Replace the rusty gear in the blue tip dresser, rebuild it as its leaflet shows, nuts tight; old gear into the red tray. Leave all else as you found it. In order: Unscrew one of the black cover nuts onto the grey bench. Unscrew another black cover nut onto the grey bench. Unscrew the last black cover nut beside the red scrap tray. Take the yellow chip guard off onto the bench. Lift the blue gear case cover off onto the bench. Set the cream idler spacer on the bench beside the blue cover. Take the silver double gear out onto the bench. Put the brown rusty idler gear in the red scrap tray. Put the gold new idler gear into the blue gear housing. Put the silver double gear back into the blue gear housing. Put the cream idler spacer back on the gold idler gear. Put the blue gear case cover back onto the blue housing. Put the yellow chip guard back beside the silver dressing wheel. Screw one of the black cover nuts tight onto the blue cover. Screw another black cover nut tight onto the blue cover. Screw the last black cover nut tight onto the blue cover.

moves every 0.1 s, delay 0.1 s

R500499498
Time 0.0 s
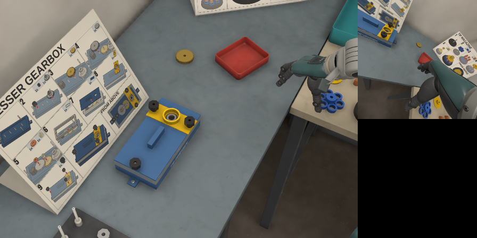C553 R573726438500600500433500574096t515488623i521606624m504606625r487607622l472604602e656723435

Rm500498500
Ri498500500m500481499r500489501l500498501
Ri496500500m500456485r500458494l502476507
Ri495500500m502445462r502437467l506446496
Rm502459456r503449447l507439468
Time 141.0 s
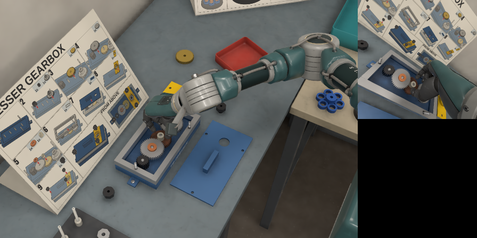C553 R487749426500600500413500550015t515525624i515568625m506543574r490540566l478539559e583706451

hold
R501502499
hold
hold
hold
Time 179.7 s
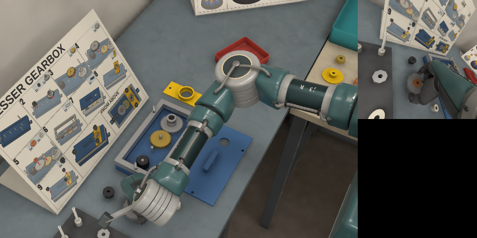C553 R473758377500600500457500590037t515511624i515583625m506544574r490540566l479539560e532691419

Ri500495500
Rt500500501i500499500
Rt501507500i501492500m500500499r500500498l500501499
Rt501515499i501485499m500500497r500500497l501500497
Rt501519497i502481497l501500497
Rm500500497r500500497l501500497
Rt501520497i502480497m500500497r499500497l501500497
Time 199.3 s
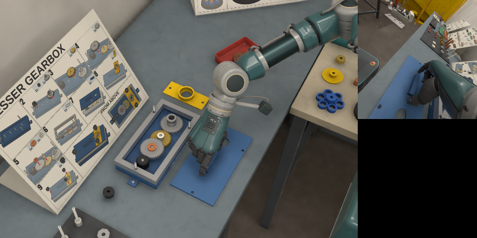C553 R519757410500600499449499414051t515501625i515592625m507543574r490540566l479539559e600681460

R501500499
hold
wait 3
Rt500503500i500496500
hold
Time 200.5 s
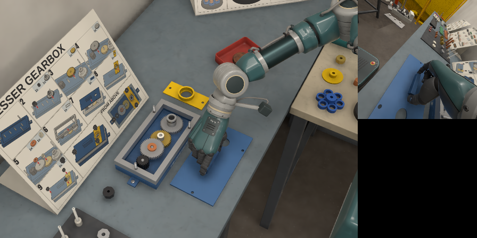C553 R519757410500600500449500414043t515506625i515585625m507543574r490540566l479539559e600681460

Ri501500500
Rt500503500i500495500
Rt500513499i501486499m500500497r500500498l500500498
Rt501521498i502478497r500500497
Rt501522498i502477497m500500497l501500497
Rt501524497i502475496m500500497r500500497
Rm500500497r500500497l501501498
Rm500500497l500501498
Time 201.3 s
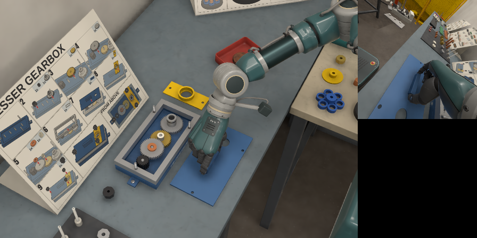C553 R519757410500600499449499414039t515508625i515583625m507543571r491540563l479539556e600681460

Rt502524497m500500497r500500497l500500498
Rm500500497l500500498
R500497498m500500497r499501497l500501498
R500492498
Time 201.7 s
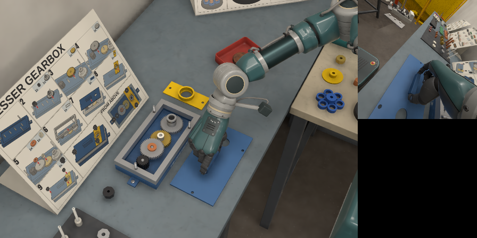C553 R519757410500600500449500414039t515509625i515583625m507543567r491540559l479540554e600681460

R500480498m500501498l500501498e503490501
R501465499t501524497m500501498r500501499e506484501
R497455500
R492454501
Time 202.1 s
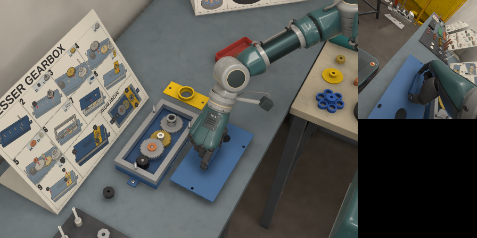C553 R519750410500600499449499414040t515509625i515583625m507544564r490541557l478541552e601677460

R481464505m500501499r500501499
R467478510
R456490513e462497496
R451497514500499500500e457499494
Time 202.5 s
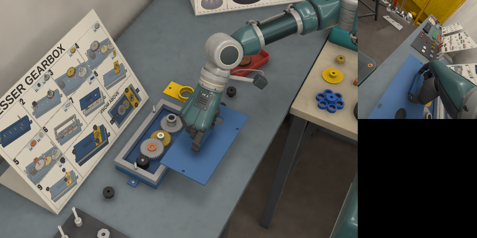C553 R511735413500600499449499414040t515509625i515583625m507545562r490542556l478541551e597673460

R452498513e459503492
R459499511e461504490
R469502509501500500500
R478507507
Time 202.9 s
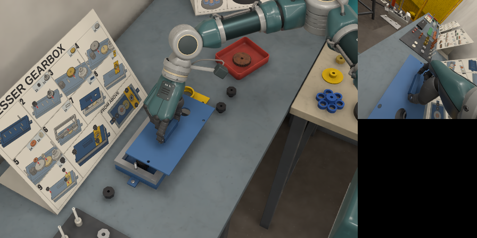C553 R491735419500600499450499413040t515509625i514583625m507545562r490542556l478541551e579674456

R487509503
hold
R499499499
hold
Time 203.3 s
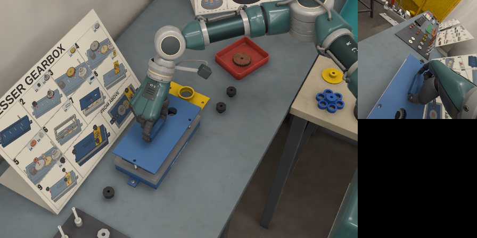C553 R484739421500600500450500413040t515509625i514583625m507545562r490542556l478541551e573676454

hold
hold
hold
hold
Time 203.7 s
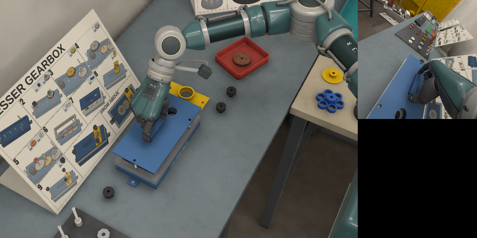C553 R484738422500600500450500413040t515509625i514583625m507545562r490542556l478541551e573676454

R501499499500499500500
R501501499
R500503499
R500504499t500524497r500501499l500501500
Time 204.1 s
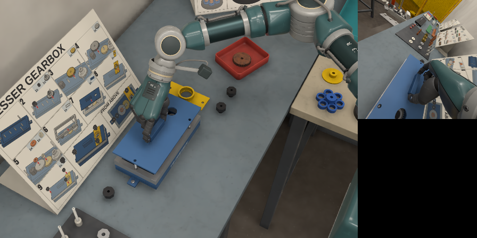C553 R484739422500600500451500413040t515509625i514583625m507545562r490542556l478541551e573676454

R500504499500499500500
R501503499
R501503498
R500503498
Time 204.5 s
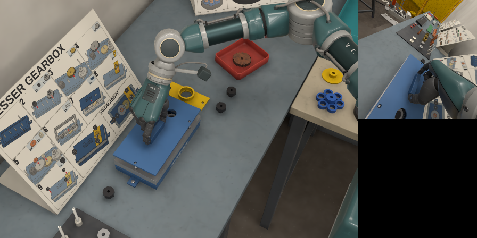C553 R484741422500600499451499413040t515509625i514583625m507545562r490543556l478542551e572678454

R500504498
R500504498
R501504498
R501503498
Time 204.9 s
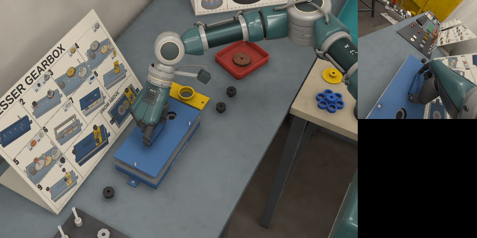C553 R484744422500600499451500413040t515509625i514582625m507545562r490543556l478542551e572679454

R501503499
R500503499
R500504498
R500504498
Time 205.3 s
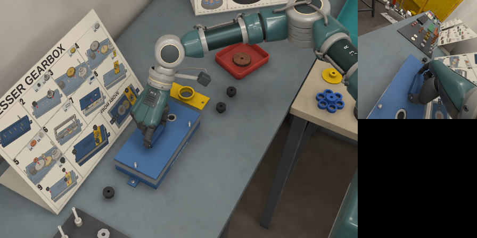C553 R484746422500600499451500413040t515509625i514582625m507545562r490543556l478542551e572680454

hold
R501500499
Re499499500
hold
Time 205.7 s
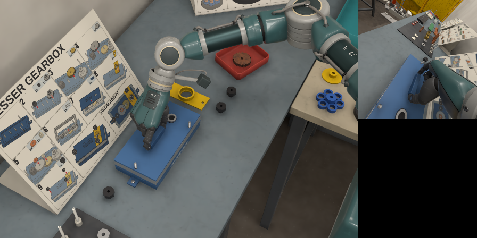C553 R484747422500600500451500413040t515509625i514582625m507545562r490543556l478542551e572681454

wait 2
R500501498t500512499i502487499
R500500498t500499500i500499500
Ri500501500
R501498499t500499500i500502500
R501489499t500499500i500502500
R502479501500502500500t500498500i500503500
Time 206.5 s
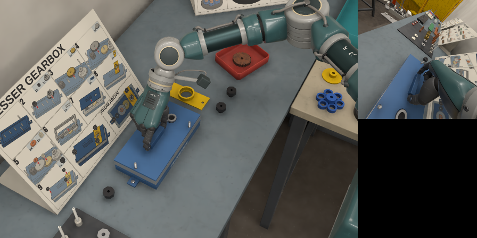C553 R484747422500600500451500413044t515506624i514584625m507545562r490543556l478542551e572680454

R506477510500512500500t500494500i500508500m500499504r500498504l501498502
R511481522500523500500t500496500i501507500m500499506l500499503e529483511
R516489534501534500500t500498500r500498507l501498506
R519496541501541500500m500500506l500499504
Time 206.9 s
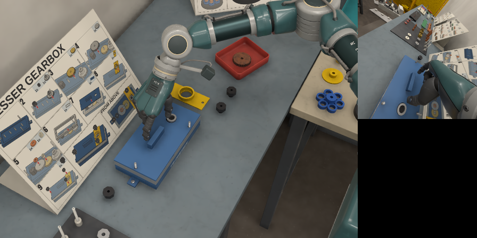C553 R486739427500600500437500422051t515502624i515592625m507544566r490541559l478541553e579675456

R520500544500545500500m500500505r500500504
R520499546500546500500m500499505r500500502l500500502e538486504
R520499545500546500500i500499500r500500502e531487502
R519499543500545500500r500500502l500500502e526497501
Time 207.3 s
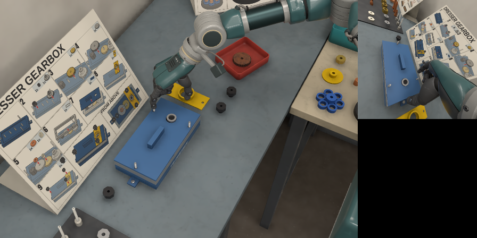C553 R495738446500600500403500475051t515502625i515593625m507544573r490541564l478540557e597669460

R518505541500543500500e519504500
R517514538501539500500e511509501
R512523528501529500500
R506533514501516500500l501499501
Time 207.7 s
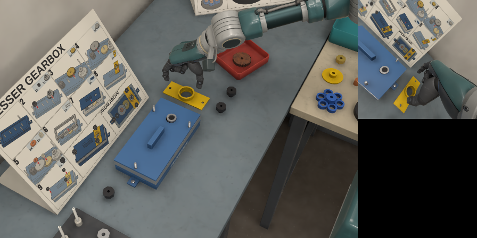C553 R503741464500600499407500536051t515502625i515592625m507543574r490541566l478540559e606669460

R502533503
R500519500
R501507499
R501502498
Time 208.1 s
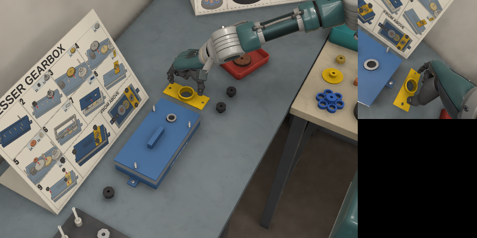C553 R504752468500600500413500549051t515502625i515592625m507543574r490541566l479539560e604674460

hold
hold
hold
R501504499500501500500t500504500i500494500
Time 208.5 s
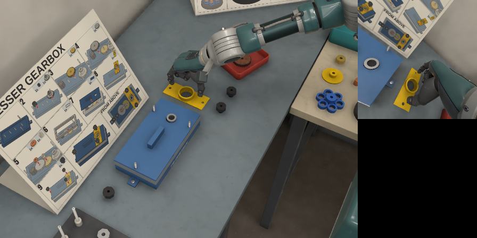C553 R504753468500600500413500549051t515502625i515592625m507543574r490541566l479539560e604674460

R502510498500502500500
R501512498500502500500t500504500i500494500
R501511498t500504500i500496500
R501507499t500504500
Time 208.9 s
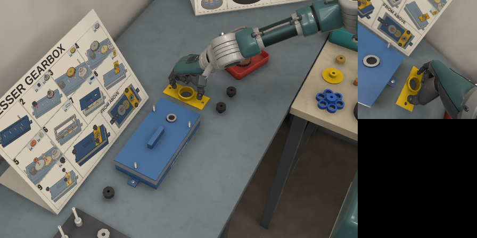C553 R505757468500600500414500550043t515506624i515585625m507543574r490541566l479539560e603676460

R501502499t500504500
Rt500501500i500498500
Rt500508500i500490500m500500499r500500499l500501498
Rt501516498i501482498m500500497r500500497l500500497
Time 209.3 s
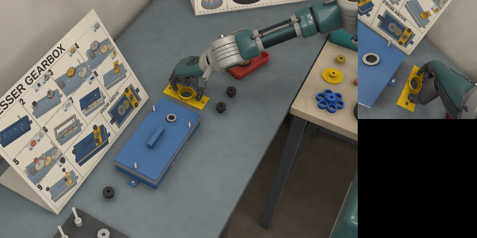C553 R505759468500600500414500550038t515509625i515582625m507543574r490541566l479539560e602676460

Rt500501500i500502500m500500501r500500501l500500501
Rt500495500r500500501l500500501
Rt499494500i499510500
Rt500497500i500504500
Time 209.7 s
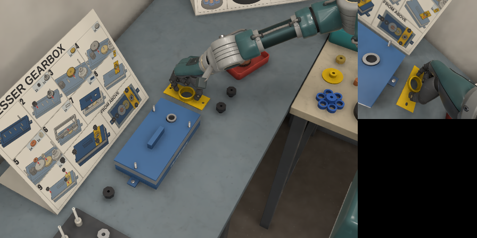C553 R505759468500600500414500550035t515512624i515581625m507543574r490540566l479539559e602676460

Ri500501500
Rt500504500i500497500
Rt500506500i500495500
Ri500495500
Rt500504500i500495500
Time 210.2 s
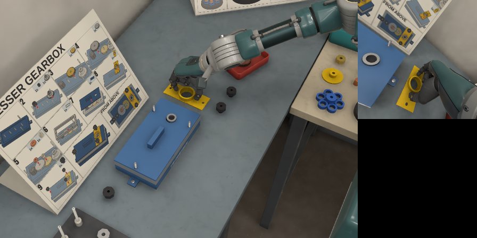C553 R505759468500600500414500550032t515514624i515580625m507543575r490540566l479539559e602676460

Rt500503500i500495500
Rt500503500i500495500
Rt500499500i500499500
Rt501506499i501494499m500500499r500500499
Rt501513498i501488498m500500497r500500497l500500497
Rt501518497i501484497l501500497
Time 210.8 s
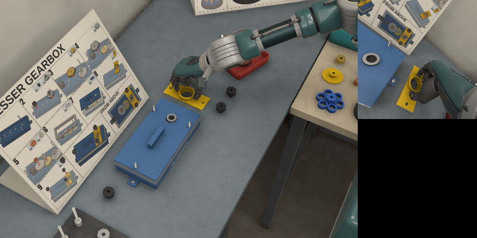C553 R505759468500600500414500550027t515517624i515575625m507543574r490540565l479539559e602676460

Rm500500497r500500497
Rt501518497i502483497m500500497r500500497l501501498
Rm500500497l500500498
Rm500500497r500500497l500500498
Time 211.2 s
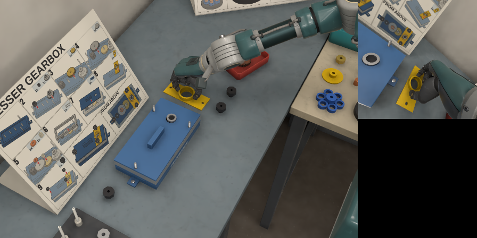C553 R505759468500600500414500550025t515518624i515575625m507543570r491540561l479540555e602676460

Rm500500497l500500498
R500498498m500500497r499500497l500501498
R500494498
R500488499m500500497r500501498l500501498
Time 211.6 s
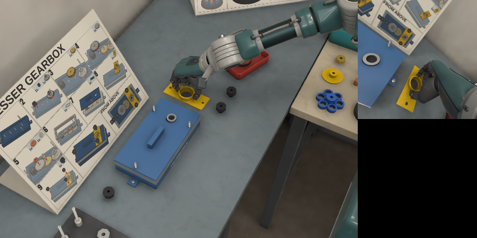C553 R505758468500600500414500550025t515518624i515575625m507543566r490540558l479540553e602676460

R501476499
R501464498
R499458494m500501499r499501499l500501499
R497460489e501485499
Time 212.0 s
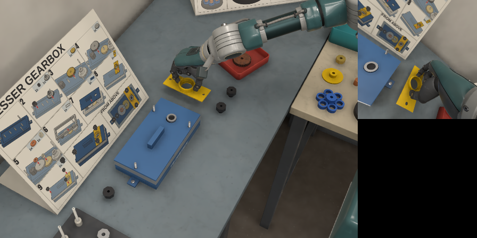C553 R505747468499600500414499551025t515518624i515575625m507543564r490541557l478541551e605673460

R493471477500499499500
R489482466m500501499r500502499
R485492458500499500500
R484498456500499500500
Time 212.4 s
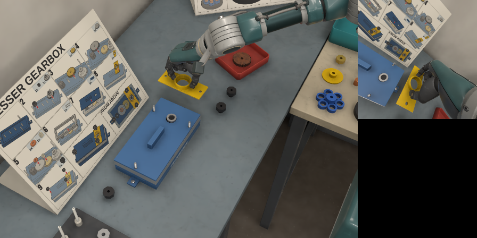C553 R501736457500600500413500550026t515518624i515575625m507545563r490543556l478542551e603669460

R486500459500499500500
R488502465500499500500
R492507474
R495510483e488501499
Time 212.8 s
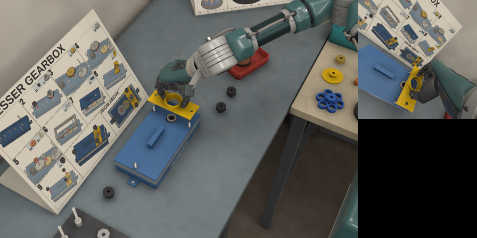C553 R495737441500600500412500548026t515518624i515575625m507545562r490543555l478542551e593669459

R498507491
hold
hold
hold
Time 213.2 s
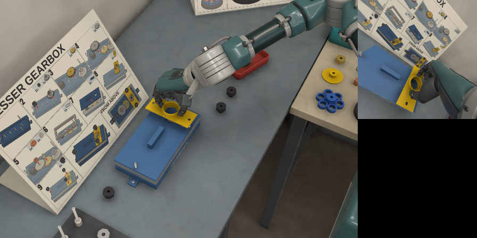C553 R494740438500600500413500548026t515518624i515575625m507545562r490543555l478542551e590669459

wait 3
R500501499500499500500
R500503498
R500505498500499500500
R500505498500499500500
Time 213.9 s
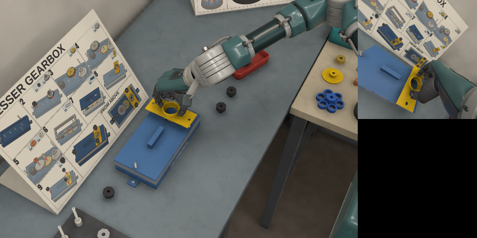C553 R494740438500600500412500548026t515518624i515575625m507545562r490543555l478542551e590669459

R501505499
R501504499
R501505499
R501507499
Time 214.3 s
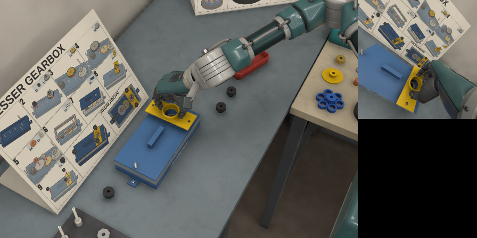C553 R494742438500600500412500547026t515518624i515575625m507545562r490543555l478542551e590670459

R500505499
R500504498
R500504498
R500505498
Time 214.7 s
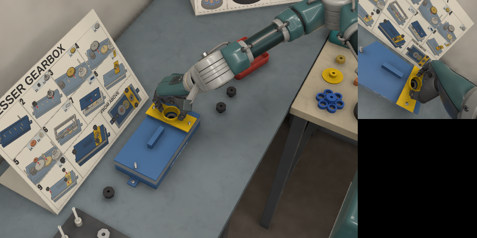C553 R494745438500600500412500547026t515518624i515575625m507545562r490543555l478542551e589672459

R501505499
R501504499
R500503499
hold
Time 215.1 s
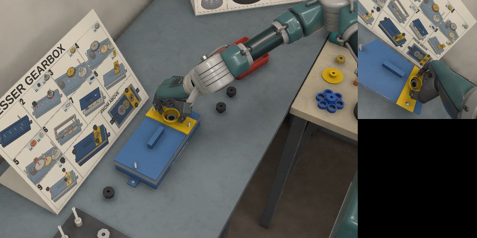C553 R494747438500600499412500547026t515518624i515575625m507545562r490543555l478542551e589673459

hold
R500501499t500509499i501491499
R501500499t501500500i501500500
Rt500499500i500501500
R501498498t500499500i500502500
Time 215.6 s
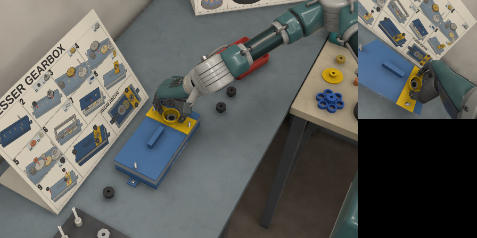C553 R494747438500600499412500547028t515517625i515576625m507545562r490543555l478542551e589673459

R501490498t500498500i500502500
R502480500500499500500t500497500i500502500
R511477506500497500500t500494500i500506500m500499504r500498504l500499503
R522482513501494500500i500505500m500498507e531491503
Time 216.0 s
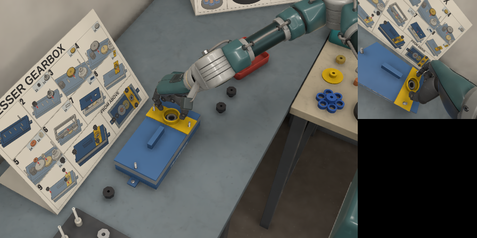C553 R494742439500600499411500546032t515514625i515578625m507545562r490543556l478542551e590671459

R532490521500491500500t500497500m500499508r500498507l501498506e545494503
R538496526500490500500m500500507r500500504l500499504
R543499530500489500500m500500505r500500504l500500503
R546500531500488500500r500500502l500500502
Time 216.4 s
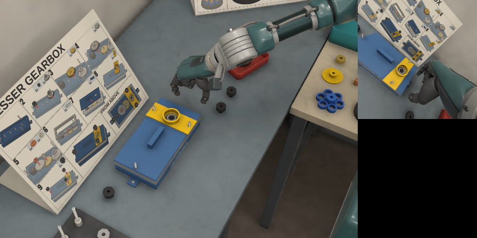C553 R509738449500600500406500534037t515510625i515582625m507544572r490541562l478540557e608669460

R547500532500487500500r500500502
R546501531500487499500r500500502
R541506528500488499500m500500501l501500501
R534514523500490500500r500499501
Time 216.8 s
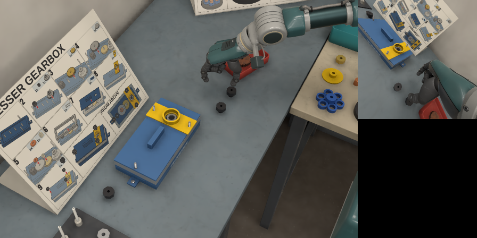C553 R529738463500600499401500517037t515510625i515582625m507543574r490541565l478540558e631672455

R522526514501494500500r500499501
R510533506501497500500l500499501
R502526501
R500513499
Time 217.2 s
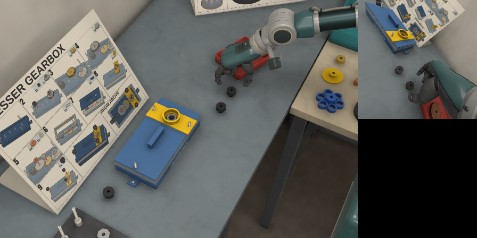C553 R536750468500600500400500509037t515510625i515582625m507543574r490540566l479539559e637674453

R501503498
R501500498
hold
hold
